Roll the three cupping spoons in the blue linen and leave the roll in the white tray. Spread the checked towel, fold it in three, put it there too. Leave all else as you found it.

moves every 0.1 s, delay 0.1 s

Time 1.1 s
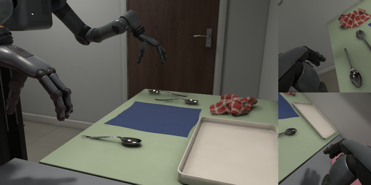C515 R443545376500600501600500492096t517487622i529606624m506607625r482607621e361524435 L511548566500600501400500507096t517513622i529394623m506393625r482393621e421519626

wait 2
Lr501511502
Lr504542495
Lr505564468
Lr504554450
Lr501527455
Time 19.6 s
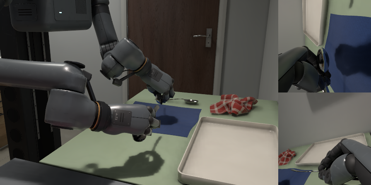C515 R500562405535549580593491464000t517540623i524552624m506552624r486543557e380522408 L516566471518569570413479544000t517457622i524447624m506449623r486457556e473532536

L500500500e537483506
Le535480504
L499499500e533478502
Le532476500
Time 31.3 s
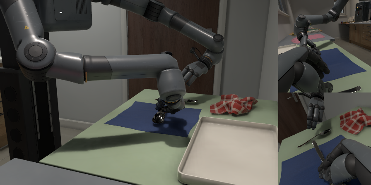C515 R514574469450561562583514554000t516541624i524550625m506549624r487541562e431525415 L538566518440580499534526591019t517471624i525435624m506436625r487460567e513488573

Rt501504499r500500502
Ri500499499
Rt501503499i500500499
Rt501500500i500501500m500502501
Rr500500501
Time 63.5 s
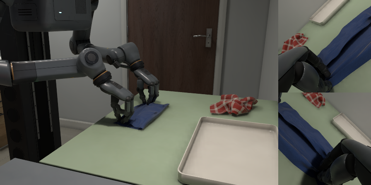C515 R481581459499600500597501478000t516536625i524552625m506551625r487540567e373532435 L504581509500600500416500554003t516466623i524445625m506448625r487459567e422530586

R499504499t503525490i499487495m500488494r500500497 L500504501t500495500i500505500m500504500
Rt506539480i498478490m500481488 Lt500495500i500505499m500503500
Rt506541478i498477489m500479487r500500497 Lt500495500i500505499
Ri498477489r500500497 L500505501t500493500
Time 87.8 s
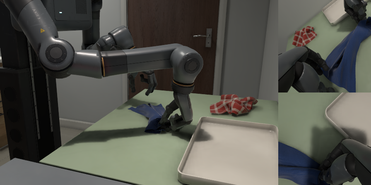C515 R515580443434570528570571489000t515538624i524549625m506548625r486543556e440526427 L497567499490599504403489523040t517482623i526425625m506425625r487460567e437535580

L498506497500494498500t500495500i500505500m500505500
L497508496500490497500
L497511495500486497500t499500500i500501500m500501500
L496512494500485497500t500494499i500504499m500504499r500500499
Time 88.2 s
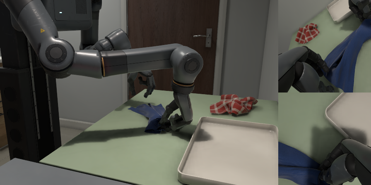C515 R515580443434570528570571489000t515538624i524549625m506548625r486543556e440526427 L496570498493600503401493508031t517478623i526430625m506430625r487460567e433536577

L496513494500485496500t500499500i500501500m500501500r500499500
L496513494500484496500t501496500i500502500m500503499
L496513494499484497500t500501500i500499500m500499500r500500501e494502486
L496512495499487497500i500499500e503502492
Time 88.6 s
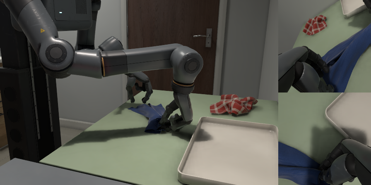C515 R515580443434570528570571489000t515538624i524549625m506548625r486543556e440526427 L494576495498600501401498484027t517475623i525431625m506432624r487459567e429537570

L498511496500490498500t500501500e509502497
L499511498500494499500e507502499
L500510500
L500507500
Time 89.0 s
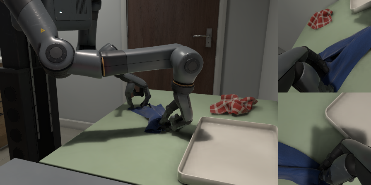C515 R515580443434570528570571489000t515538624i524549625m506548625r486543556e440526427 L494580494500600500403500474029t517476623i526430624m506431624r487460567e432538569

L500502500
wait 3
Lt500500501
Lm500499501
L500503500
L500504501m500499500
Lt500501500
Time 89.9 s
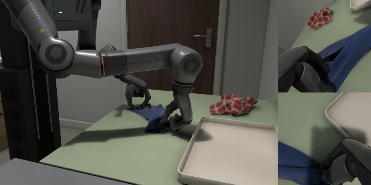C515 R515580443434570528570571489000t515538624i524549625m506548625r486543556e440526427 L494581494500600500403500474029t517476624i526430624m506430624r487460567e432538569

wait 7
L500504501500500501500
Lt501501500
Lm500500501
hold
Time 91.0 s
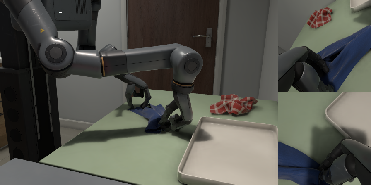C515 R515580443434570528570571489000t515538624i524549625m506548625r486543556e440526427 L494581494499600499403499474029t517476624i526431624m506431624r487460567e432538569

hold
L499504500t500496500i500503500m500504500
Lt500495500i500504500m500505500
hold
Lt500495500i500504500m500504500
L500505501i500504500m500504500
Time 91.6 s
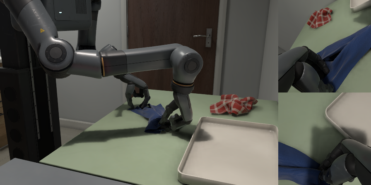C515 R515580443434570528570571489000t515538624i524549625m506548625r486543556e440526427 L494581494499600500403499474022t517473624i525434624m506436624r487460567e432538569

Lt500495500i500504500m500504500
L500504501t500495500i500504500m500504500
Lt501494500i500504500m500504500
Lt501494500i500504500m500504500
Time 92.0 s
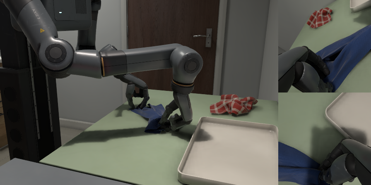C515 R515580443434570528570571489000t515538624i524549625m506548625r486543556e440526427 L494581494499600499403499474015t516470624i525438624m506440624r487460567e432538569

Lt501494499i500504500m500504500
Lt500493499i500504500m500505500
Li500505500m500505500
Lt500496500i500505500m500505500
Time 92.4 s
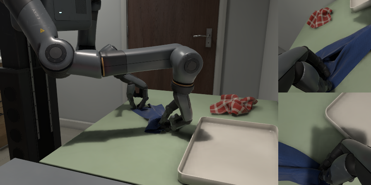C515 R515580443434570528570571489000t515538624i524549625m506548625r486543556e440526427 L494581494499600499403499474003t516464623i524443624m506446624r487460567e432538569

Lt500497500i500505500m500505500
L499505501t501497500i500505500m500505500
Lt501496500i500505499
L499505501t500495500i500505499m500501500
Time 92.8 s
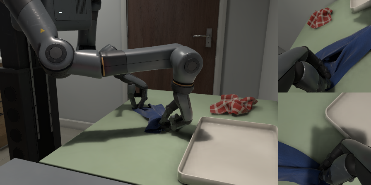C515 R515580443434570528570571489000t515538624i524549625m506548625r486543556e440526427 L494581494500600499403500474000t516462624i524448625m506451625r487460567e432538569

Lt501488496i499506498m500506497r500500499
Lt503474489i499513495m500513493r500500497
L500504501t506462479i498520490m500520488
Lt506463479r500500497
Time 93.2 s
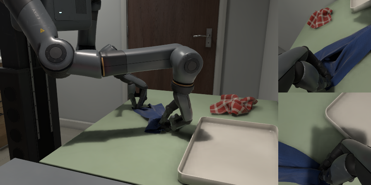C515 R515580443434570528570571489000t515538624i524549625m506548625r486543556e440526427 L494581494500600500403499474000t517459624i524451624m506452624r487460565e432538569

Lr500500497
Lr500500497
Lr500500497
Li498520490r500500497
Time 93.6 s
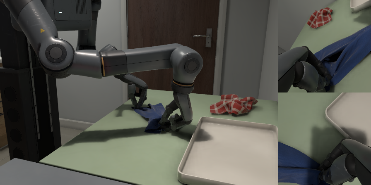C515 R515580443434570528570571489000t515538624i524549625m506548625r486543556e440526427 L494581494500600500403499474000t516457623i524451624m506453624r487460562e432538569

hold
Lr500499497
L500500500500500500500
L502498500500502502500
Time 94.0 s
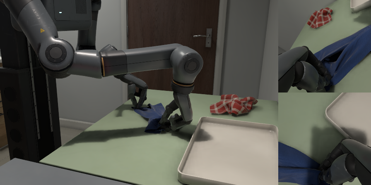C515 R515580443434570528570571489000t515538624i524549625m506548625r486543556e440526427 L494581494500600500403500474000t516457623i524451625m506453624r487460559e432538569

L505495501500503504500r500499499
L509488503500505506500
L512480503499506508500r500499499
L512480503498506507500r500499499
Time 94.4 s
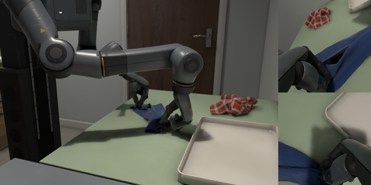C515 R515580443434570528570571489000t515538624i524549625m506548625r486543556e440526427 L496578494494600500403494478000t516457623i524451625m506455624r487458557e433538569

L509485502499505505500
L505491501500503503500
hold
hold
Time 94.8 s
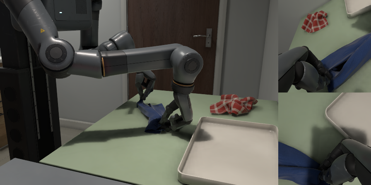C515 R515580443434570528570571489000t515538624i524549625m506548625r486543556e440526427 L499571495486599499402486485000t516457623i524451625m506455624r486457556e436539567

hold
hold
L505499501500502502500
L510498502499504505500
L515496502498507509500e516502496
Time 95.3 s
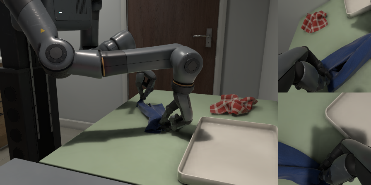C515 R515580443434570528570571489000t515538624i524549625m506548625r486543556e440526427 L500571495485599499402485487000t516457623i524451625m506455624r486457556e437539567

L519496503498509512500e527501498
L522496503499510513500e535500500
L522498502499510513500e533499496
L521499501498510513500e528499491
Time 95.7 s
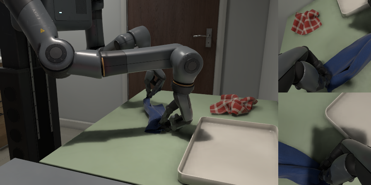C515 R515580443434570528570571489000t515538624i524549625m506548625r486543556e440526427 L509569497466594501406466501000t516457623i524451625m506455624r486457556e451539565

L521501501498509514500
L521504501499509514500
L522506500499510513500
L523509499499510513500
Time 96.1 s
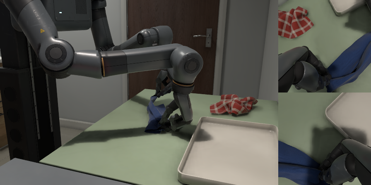C515 R515580443434570528570571489000t515538624i524549625m506548625r486543556e440526427 L516570497449586505415449513000t516457623i524450625m506455623r486457556e459538561

L523512499499510512500
L522515498499509511500
L520517498499508509500
L516515498499507507500
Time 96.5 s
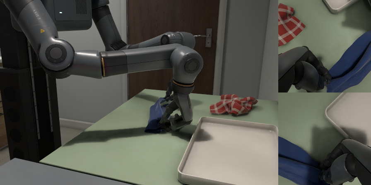C515 R515580443434570528570571489000t515538624i524549625m506548625r486543556e440526427 L527575497433573513431433527000t516457623i524450625m506456623r486457556e475534554

L511513499499505505500
L506508500
hold
hold
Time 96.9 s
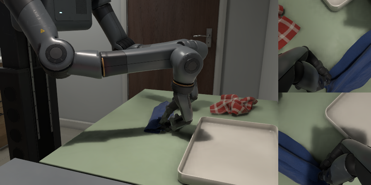C515 R515580443434570528570571489000t515538624i524549625m506548625r486543556e440526427 L531580496430569517438429532000t516457623i524450625m506456623r486457556e479532552

hold
hold
Rt506536482i499483492m500485490r500500501 Lt505470484i499517492m500511491r500500501
Rt504517492i500498498m500500497r500498504 Lt503489494i500503498m500496499r500501504
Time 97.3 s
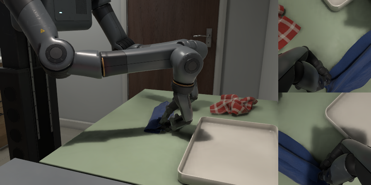C515 R515580443434570528570571489000t515538624i524549625m506548625r486543556e440526427 L531580496430569517437429531000t516457623i524450625m506456623r486457556e479532552

Rt502494499i501515500m500516499r500499505 Lt501511500i501486500m500485501r500503507
Rt502485500i502520500m500521500r500497507 Lt501521502i502481500m500480502r500501506
Rt501482500i502520499m500522501r500498507 Lt500520502m500485501r500500506
Ri501511500m500524504r500499505 Lm500481502r500500505
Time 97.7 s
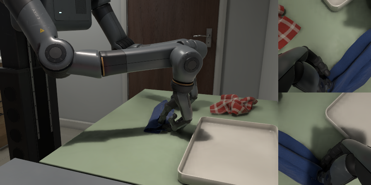C515 R515579444434570528570570489011t517531623i525562624m506554620r487540562e440526427 L530579496430570517437429531010t517468623i525437625m506446622r487459563e479532552

Rt500495500i501509501m500524504 Li501493500m500479502
Rm500524504r500501501 Li501493500m500478503
Rt500501500i501507501m500525504 Lm500477504
Rm500526505 Li500495501m500477505
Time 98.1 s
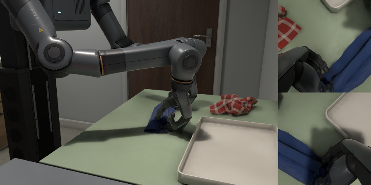C515 R515578444435571528571570489026t517522623i526569624m506561620r487540566e440526427 L530578497431570517436430532024t517476623i526431624m506439620r487460567e479532552

R504506497500499501500m500527505 L504504499500501500500m500476505
R507503496500497499500m500528505 L507500500499501497500m500475505
R508498494499494496500m500527505 L508496501498502494500m500477504
R507492492498491492500i500500501m500525504 L505490503497502490500i500502500m500481503
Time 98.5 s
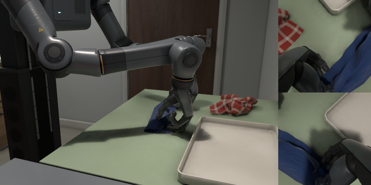C515 R517577442437574523574566491035t517523623i526574625m506574624r487540567e440526426 L532576497436575516432435534034t517477623i526427625m506424625r487460567e478533554

R503488493497491488500i500497500 L499486504496501486500
R495485497496493485500i500496500m500509502 L491484504496501484500i500503500m500503501
R485484502495496484500m500491500 L482485505496501484500m500514499
R478486505496499484500i500498500m500481499 L477487506496500484500m500516498
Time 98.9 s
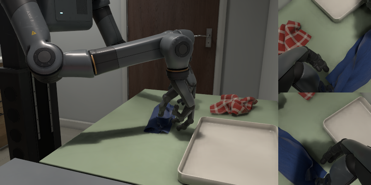C515 R516571440452587512587549495041t517523623i526571625m506590627r487540567e430529422 L529571498455588512420454539036t517477623i526430625m506418627r487460567e468536563

R472490507496500483500m500481498 L471492507496500484500m500512498
R464495508496500483500m500488498 L464497509496500485500
R457499510496500484500 L459500510496500485500
R453501511496500484500 L456502510497500485500
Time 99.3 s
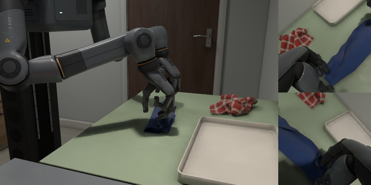C515 R502569444476597506597524493031t517523623i526570625m506571625r487540567e404534421 L515569502478597506412477541030t517477623i526430625m506429625r487460567e448537576

R458502510497500486500 L461502509497500487500
R469502508498500490500 L472502507498500490500
R483502505499500494500 L485502504499500495500
L495502501
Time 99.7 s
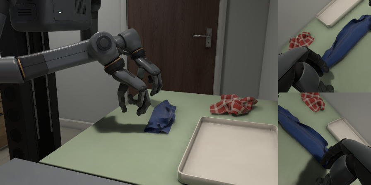C515 R488569448493600502599507492031t517523623i526570625m506570625r487540567e382532423 L503569505493600503409493542030t517477623i526430625m506430625r487460567e432532586

R500502500 L499502500500500500500
hold
L500500500
L500500500
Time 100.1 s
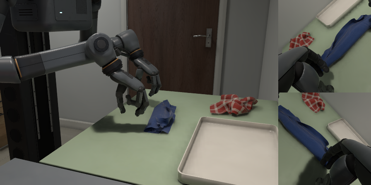C515 R488570448493600502599507492031t517523623i526570625m506570625r487540567e382532423 L503569505493600503409493542030t517477623i526430625m506430625r487460567e432532586

B501500500
B510500500
B524500500
B535500501
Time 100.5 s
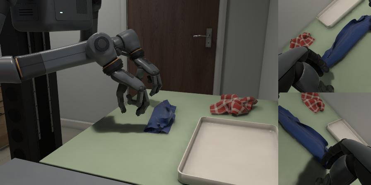C515 R490569447493600502599507492031t517523623i526570625m506570625r487540567e383532423 L504569504494600502409494542030t517477623i526430625m506430625r487460567e433532586

B536500501
B528500500
hold
hold
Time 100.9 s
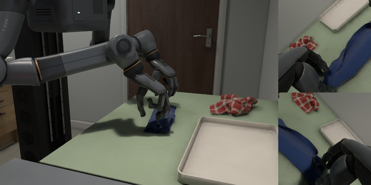C515 R505570441492600502599508492031t517523623i526570625m506570625r487540567e397532418 L519570498493600503409492541030t517477623i526430625m506430625r487460567e446532580

hold
hold
hold
hold
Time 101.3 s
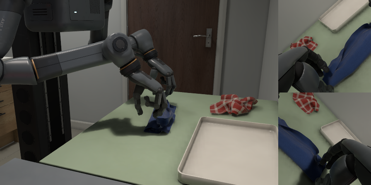C515 R503570442493600502599507492031t517523623i526570625m506570625r487540567e397532418 L517569499493600503409493542030t517477623i526430625m506430625r487460567e446532580

hold
hold
R498506502499502498500 L499507503499500498500
R499515503499505497500 L502516504499500497500
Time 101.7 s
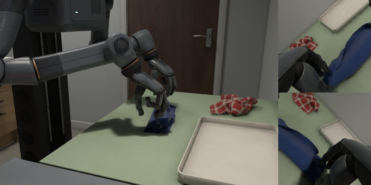C515 R503571442494600501599506491031t517523623i526570625m506570625r487540567e396532418 L517571500495600502409494542030t517477623i526430625m506430625r487460567e446532581

R500520503499507496500 L502521505499499496500
R499521504499506495500 L501522506498499496500
R498518503499504496500 L500517504
R499513501 L500512502
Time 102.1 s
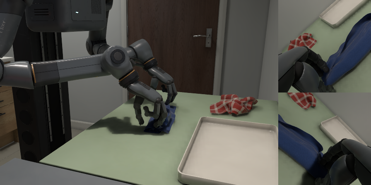C515 R502578443499600500599501483031t517523623i526570625m506570625r487540567e393533423 L518579502499600500409499541030t517477623i526430625m506430625r487460567e443530583

R500507500 L501507500
hold
R500502500 L500502500i500499500
hold
Ri500501500 Li500498500
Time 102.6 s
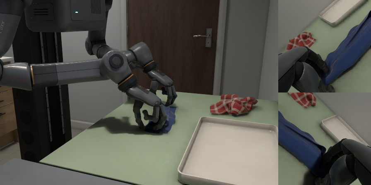C515 R503581443501600500598499482030t517523623i526569625m506570625r487540567e392533425 L518580502500600500409500541029t517476623i526431625m506431624r487460567e442530583

R500503499
Li500498500m500498501
R500503500
R499504500 Li500498500
hold
Ri500502500 L500502500m500498501
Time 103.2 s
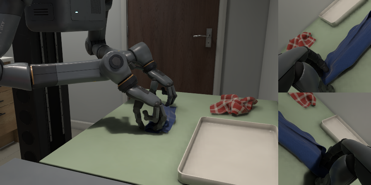C515 R503581443501600500598499482030t517523623i526569624m506570624r487540567e392533425 L518580502500600500409500541030t517476623i526430624m506430624r487460567e442530583

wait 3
Ri500501501 L500503500i500499501
hold
L500504500
Ri500502501
hold
Rm500501500
hold
Ri500502500 Li500498500m500497502
Rt500504501i499494500m500496501 Lt500495500i500505500m500504501
Rm500496500 Lm500504500
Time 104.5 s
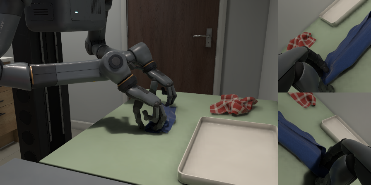C515 R502581443501600500598499482031t517523623i526570625m506570624r487540567e391533425 L518580502500600499409500541029t517476623i526430625m506430625r487460567e442530583

Rm500495500 Lm500505500
Rt500505500i499493500m500494500 L499504501501500501500t500496500i499506500m500505500
Rt499506499i499493499 L499504501t500496500i499506500m500504500
Ri499493499m500495500 Li499506500m500504500
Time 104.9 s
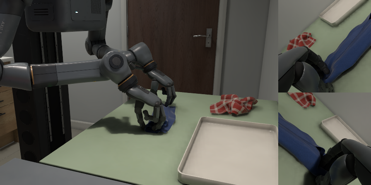C515 R503581443501600500598499482019t517528624i525564625m506564625r487540567e392533425 L519580501500600500409501541018t517471623i525436625m506437624r487460567e442530583

Rt500505500i499493499m500495500 Lt500496500i499506499m500504500
Rt500504500m500495500 Lt500496500i499506499m500504500
Rt500504500i499495500m500495500 Lt500496500i499506500m500504501
Rt500505500i499495500m500495500 Lt500496500m500503501
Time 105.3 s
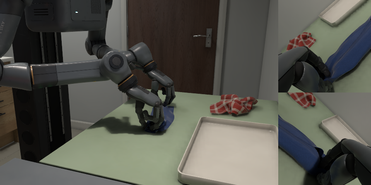C515 R503581443501600500598499482007t517534624i524557625m506557625r487540567e392533425 L519581501500600500409500541007t517466624i524443625m506443624r487460567e442530583

R499505499t500505500i499494500m500495500 Lt500495500i500505500m500504501
Rt500505500i499493500m500495500 Lt500494500i499507499m500505500
Rt500506500m500495500 Lt500494500i499507499m500505500
Rt500507499i500499499m500495500 Lt500493500i499507499m500505500
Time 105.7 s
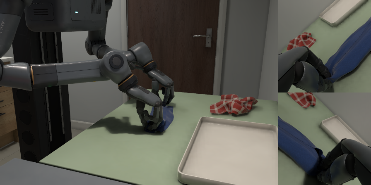C515 R503581443501600500598499482000t517536625i524552626m506552625r487540567e392533425 L519580501500600500409500541000t517464625i524447626m506447625r487460567e442530583

R498504499t501511497i499493498m500496498 Lt500496499i500503499m500505500
Rt503527490i499485494m500489494r500500498 Lt500489496i499507497m500504498r500500499
R499505500t505539481i498478490m500483489r500500497 Lt502473489i499515494m500510494r500500497
Rt506542477i498476488m500481488 Lt505461481i498522491m500515490
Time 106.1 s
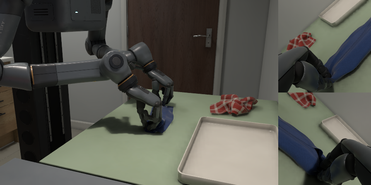C515 R503581443501600500598499482000t517537625i524552625m506549624r487541565e392533425 L518580501500600500409500541000t517463624i524448625m506450624r487460566e442530583

Rr500500497 Lt506458478i498524489m500517489r500500497
Rm500483489r500500497 Lr500500497
Lr500500497
Rr500500497 Lr500500497
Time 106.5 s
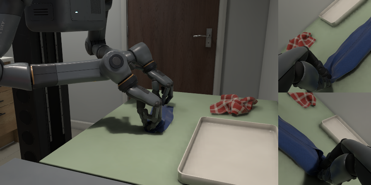C515 R503581444501600500598499482000t517538625i524552625m506549624r487541561e392533425 L518581501500600500409500541000t515461624i524450625m506452624r487459562e442530583

Lr500500497
Rr500501497
Lr500499497
R500503499500500502500r500501498 L501502501501500501500
